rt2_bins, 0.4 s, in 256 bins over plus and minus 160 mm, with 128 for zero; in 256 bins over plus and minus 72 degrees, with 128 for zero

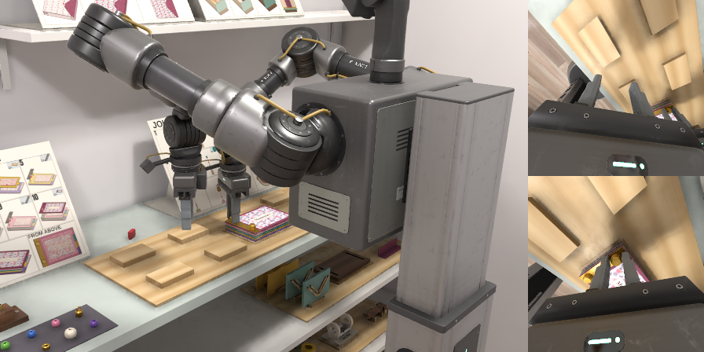R 494 -13 874, -1 0 -100, 93 -37 -1, 23. L 415 200 951, 0 0 -100, 73 -68 0, 50. Base. Camera -556 945 1466, 66 -68 -32, -71 -70 1

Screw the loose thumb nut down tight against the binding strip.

0 128 128 128 128 128 213 202 128 128 128 128 128 128 140 128 128 128
